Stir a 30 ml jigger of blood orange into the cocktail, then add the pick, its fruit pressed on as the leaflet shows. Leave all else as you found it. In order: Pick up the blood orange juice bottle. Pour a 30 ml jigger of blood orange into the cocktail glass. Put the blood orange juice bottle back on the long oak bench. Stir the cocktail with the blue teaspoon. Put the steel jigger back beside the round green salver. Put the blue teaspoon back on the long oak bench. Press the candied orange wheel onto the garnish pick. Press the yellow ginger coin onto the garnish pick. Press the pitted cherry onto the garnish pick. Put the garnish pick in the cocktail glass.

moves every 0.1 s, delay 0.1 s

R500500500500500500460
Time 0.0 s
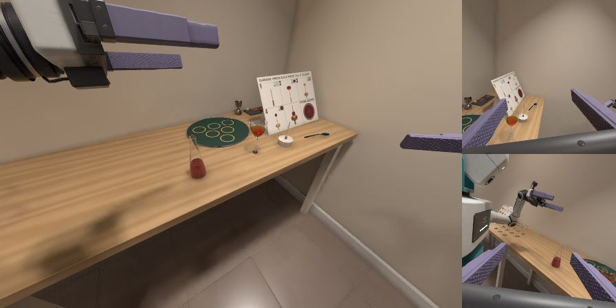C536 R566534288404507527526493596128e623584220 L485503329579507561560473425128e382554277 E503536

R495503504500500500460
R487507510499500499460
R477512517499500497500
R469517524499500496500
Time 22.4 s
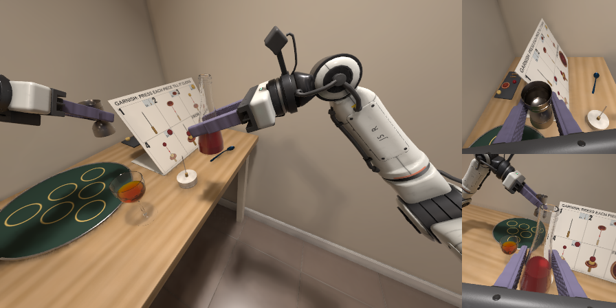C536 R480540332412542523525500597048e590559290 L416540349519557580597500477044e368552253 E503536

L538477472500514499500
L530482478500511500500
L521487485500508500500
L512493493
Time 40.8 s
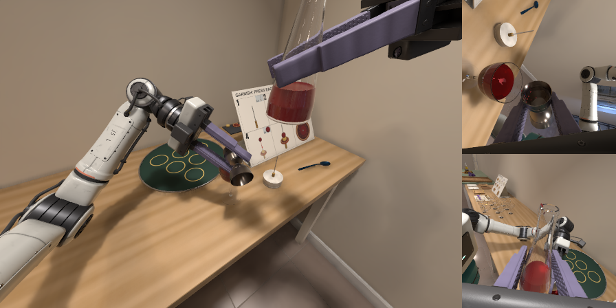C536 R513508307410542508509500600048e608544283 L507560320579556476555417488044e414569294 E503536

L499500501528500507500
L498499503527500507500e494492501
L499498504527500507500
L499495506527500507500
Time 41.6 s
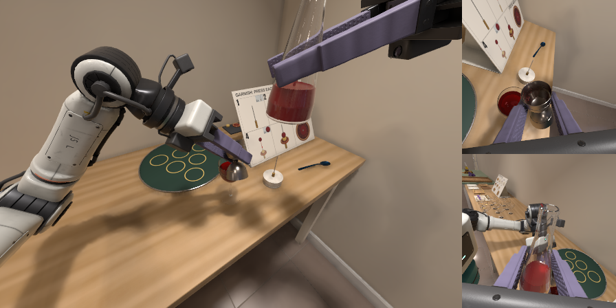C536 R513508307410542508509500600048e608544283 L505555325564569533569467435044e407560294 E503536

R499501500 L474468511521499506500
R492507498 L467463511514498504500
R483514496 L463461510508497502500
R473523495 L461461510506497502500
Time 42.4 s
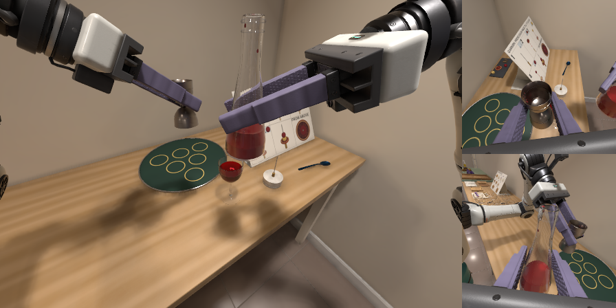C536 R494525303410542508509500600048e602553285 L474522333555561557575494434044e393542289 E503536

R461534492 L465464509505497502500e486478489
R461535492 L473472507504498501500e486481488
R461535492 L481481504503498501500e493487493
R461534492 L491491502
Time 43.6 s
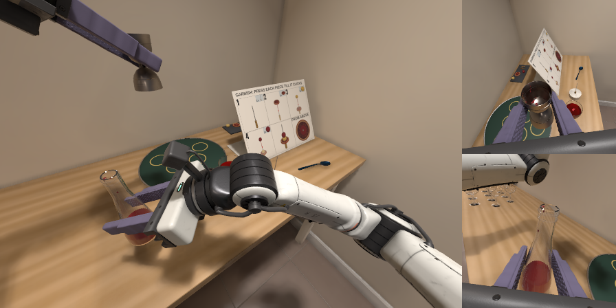C536 R442571293410542508508500600048e570577289 L461509336552559562577500436044e389534285 E503536

R470534495500501500500
R482533497
R493531499
R499523501
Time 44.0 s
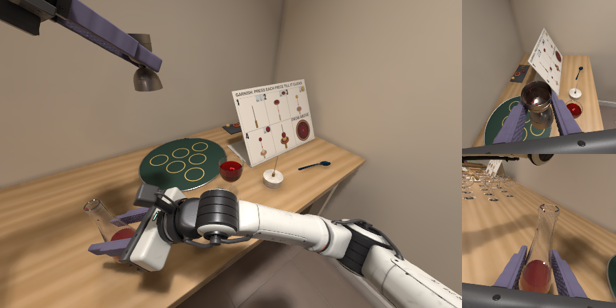C536 R433585291410542508509500600048e564585285 L462509336552558562577500436044e389534285 E503536

R500515501
R500507500
R500503500500500500538
hold
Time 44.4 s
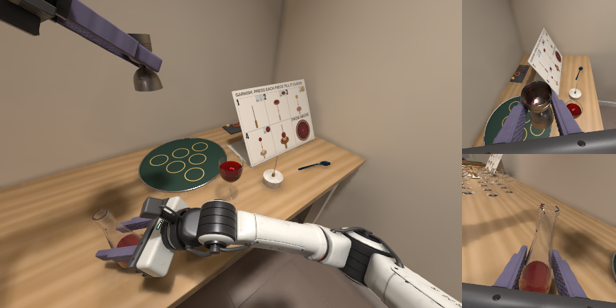C536 R433589291410542508509500600048e565586283 L462509336552558562577500436044e388534285 E503536

hold
hold
R500500500
hold
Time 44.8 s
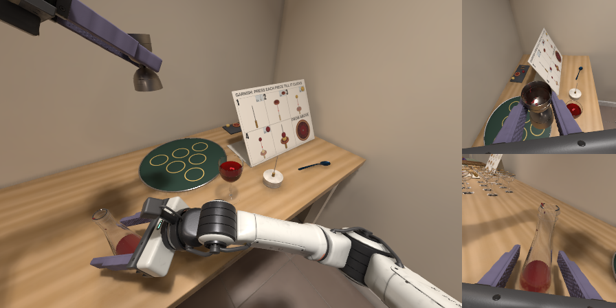C536 R433589291410542508509500600086e565586283 L461509336552558562577500436044e388534285 E503536

hold
hold
R510495499
R521490498
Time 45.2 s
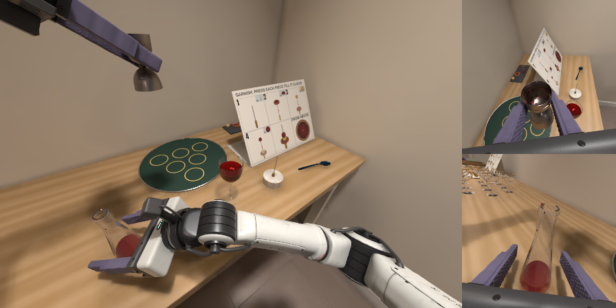C536 R435589291410542508509500600086e566586283 L461509336552558562577500436044e389534285 E503536

R532483499499501500500
R538477501497504500500
R537470507494509499500
R533464514490515499460
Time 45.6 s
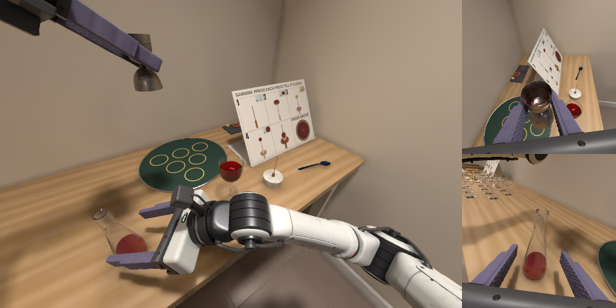C536 R450579292411543513516504599086e577583283 L461509336552558562577500436044e388534285 E503536

R531461519489518499460
R531460520488519499460
R530460520488519499500
R530460519488520499465
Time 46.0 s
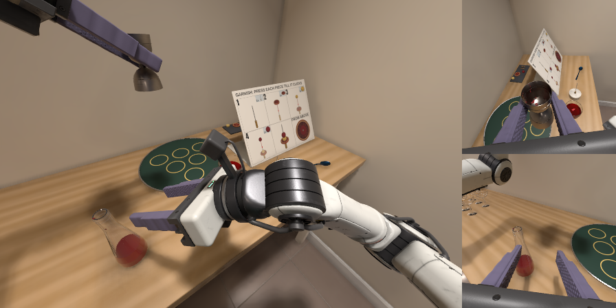C536 R463562300417547529542521588048e579575288 L461509336552558562577500436044e388534285 E503536

R531461520488520499500
R532463520488520499500
R535467522488521499500
R537472523488523499500
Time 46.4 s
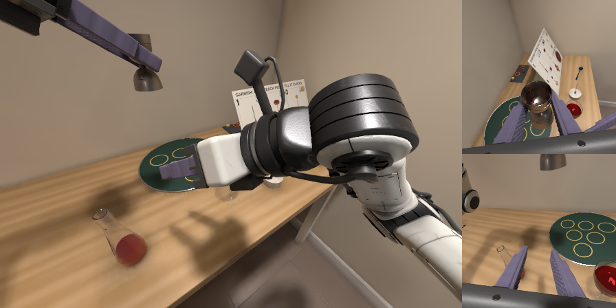C536 R478546309428555543566534567034e578561294 L461509336552558562577500436044e388534285 E503536

R539479524488524499500e508465506
R539486525488524498500e519460502
R540493526488524497500e529456497
R541499526489524497500e531458492 Le500500500
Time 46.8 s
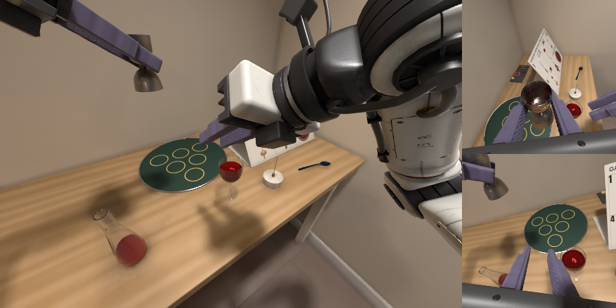C536 R495540320448566555585541532034e586545295 L462509336552558562577500436044e388534285 E503536

R542505527490524497500e529466489
R542510527490524497500e523474489
R543516526490524497500e518478489
R542520526490524497500e516483490
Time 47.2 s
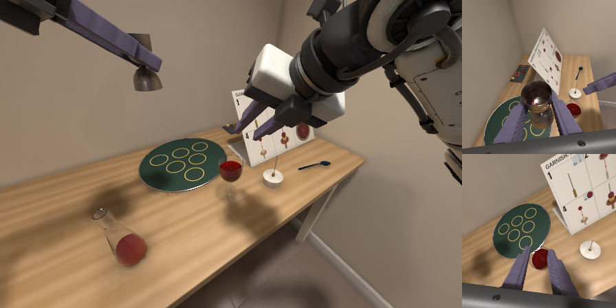C536 R513544332472576558592540493034e596532290 L461509336552558562577500436044e389534285 E503536

R541524526491523497500e511487492
R540527525491523496500e506496496
R539529524491522496500e502497498
R539530524492522496500e502496498
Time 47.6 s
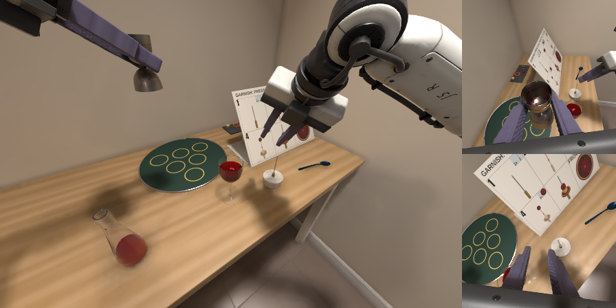C536 R531555343495585552584531456034e600529288 L461509336552558562577500436044e389534285 E503536

R539530523492522496500e500499500
R538531523492521496500
R537532523492521495500
R537532522492521495500e491500505
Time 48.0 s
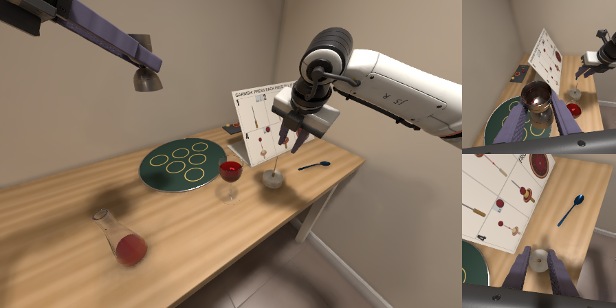C536 R548569353516591539567519428034e598530289 L462509336552558562577500436044e388534285 E503536

R536531521493521496500e489499506
R536529522493522496500e483504509
R534529520493520496500
R530525518494518496500
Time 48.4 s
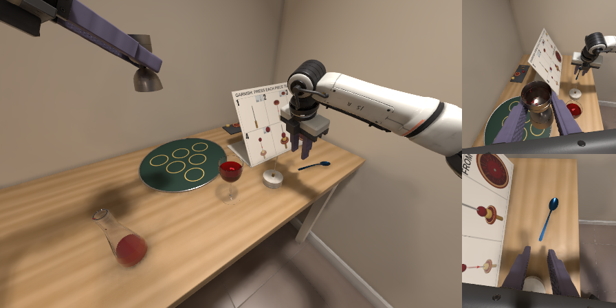C536 R564582362531593520541506409034e591531292 L461509336552558562577500436044e388534285 E503536

R522519513496513497500
R514513509497508498500
R506506505499504499500
hold
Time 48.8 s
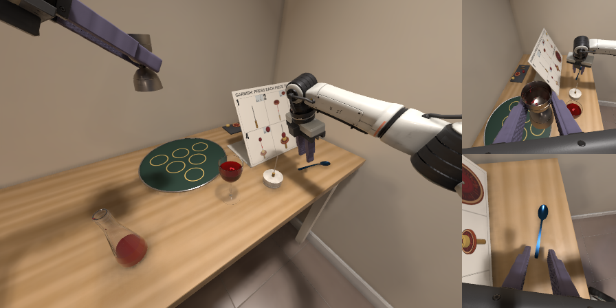C536 R571588366536593509527499404034e584533295 L461509336552558562577500436044e388534285 E503536

hold
hold
R504509502
R508519503
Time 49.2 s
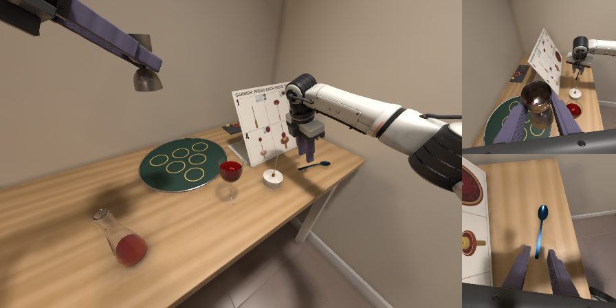C536 R571590367536593510527500404034e585534295 L462509336552558562577500436044e389534285 E503536

R510525503
R509524503
R508522503
R508518502
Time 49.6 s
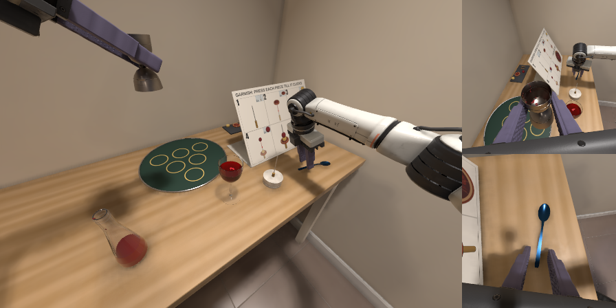C536 R575600368536593510527500404034e586539295 L461509336552558562577500436044e388534285 E503536

R505510501
hold
hold
R499500500500500500466
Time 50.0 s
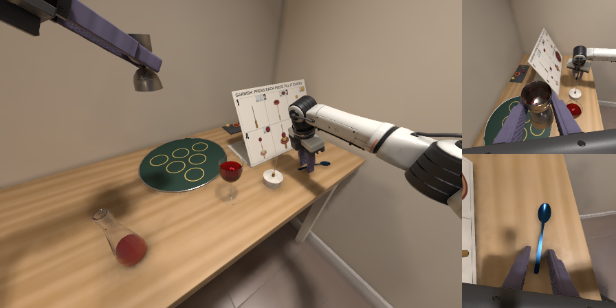C536 R577603368536593510527500404034e587540295 L461509336552558562577500436044e388534285 E503536

hold
R500500500
hold
hold
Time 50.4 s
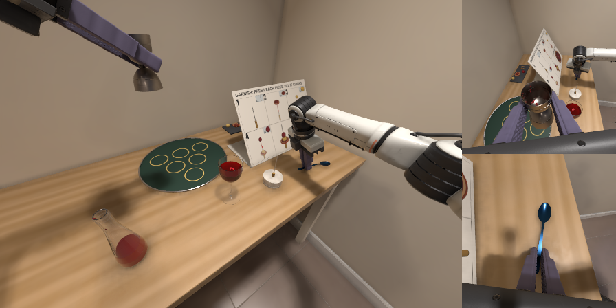C536 R577603368536593510527500404007e586540295 L461509336552558562577500436044e388534285 E503536

hold
hold
hold
R500489500
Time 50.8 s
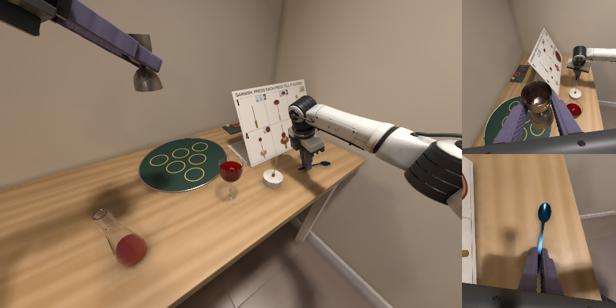C536 R577603368536593510527500404007e586540295 L461509336552558562577500436044e388534285 E503536

R498476499500500501500
R489465495499501506500
R479460490498502511500
R470458487498503515500
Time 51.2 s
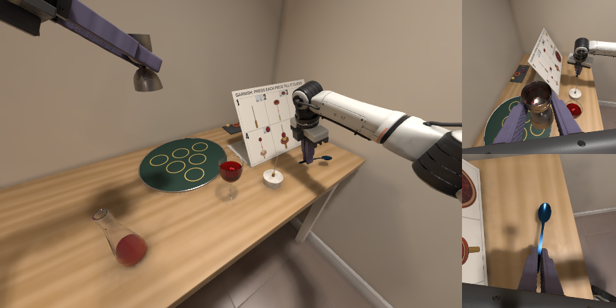C536 R572589366528596509526501403007e587534294 L462509336552558562577500436044e388534285 E503536

R464460484498503517500
R462461483497503519500
R463461483497503519500e503482496
R463461483497503519500e503480496
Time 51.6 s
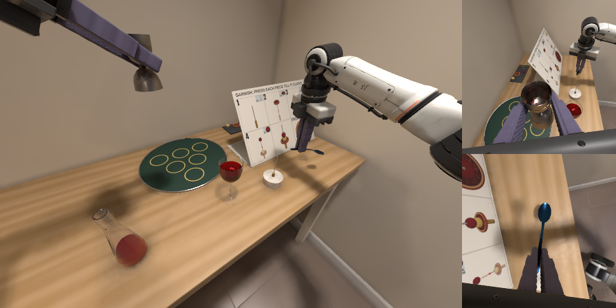C536 R556572359502600505520504402007e589527293 L462509336552558562577500436044e388534285 E503536

R462461483497503519500e503481495
R461461483497503520500e502485497
R460460483497503520500
R460461482497503521500
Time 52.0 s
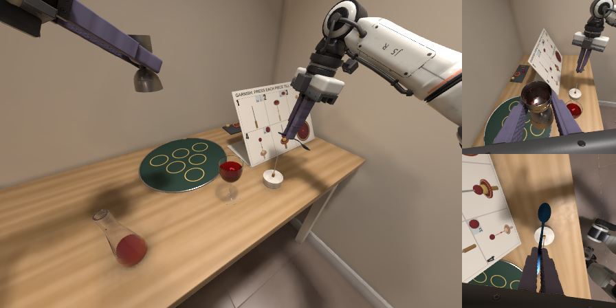C536 R539554352473596501514505401007e590521291 L461509336552558562577500436044e388534285 E503536

R459463482497503521500
R458465482497503522500
R456467481497503523500
R453472480496503524500
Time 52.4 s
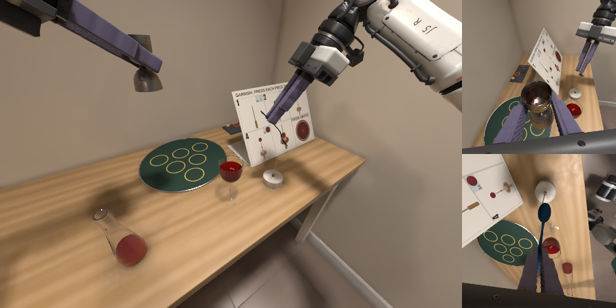C536 R520539343444583500508505400007e593523290 L461509336552558562577500436044e388534285 E503536

R452478480496503525500
R455488481497503524500
R461497483497503522500
R471502487497502517500
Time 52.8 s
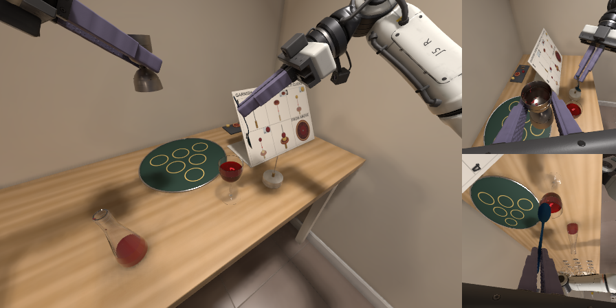C536 R501533335419559500502502400007e598534289 L461509336552558562577500436044e388534285 E503536

R481504492498502511500
R490503496499501506500
R497502498500500502500
hold
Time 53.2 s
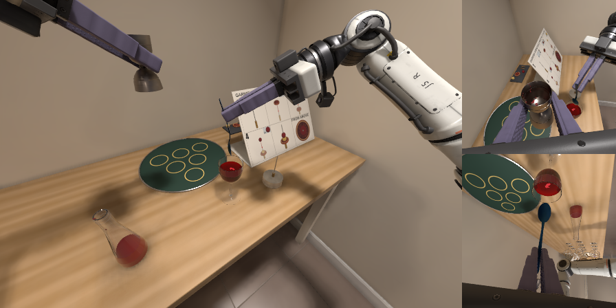C536 R496534333413550500500500400007e600540288 L461509336552558562577500436044e388534285 E503536

hold
R500511501
R499522501
R499531500
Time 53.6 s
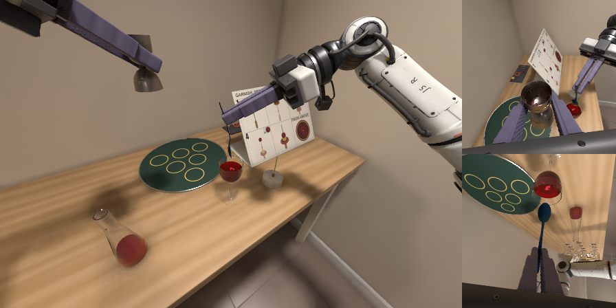C536 R496538333413550500500500400007e601542288 L461509336552558562577500436044e388534285 E503536

R499534500
R499530500
R501522500
R503512502
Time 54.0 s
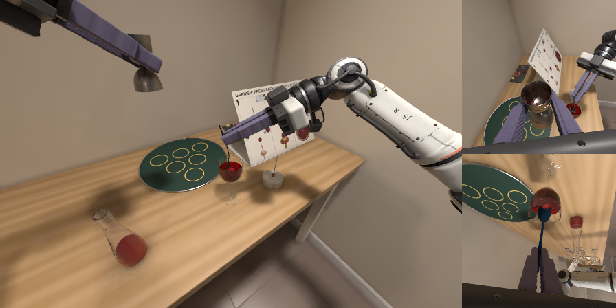C536 R496551333413550500500500400007e603549286 L461509336552558562577500436044e388534285 E503536

R503504505
R498500506
R492500504
R489500498
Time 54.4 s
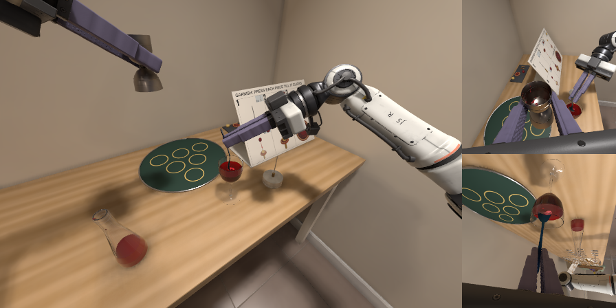C536 R495552335414550500500500400007e601549287 L461509336552558562577500436044e388534285 E503536

R491500494
R497499490
R504500490
R510500493
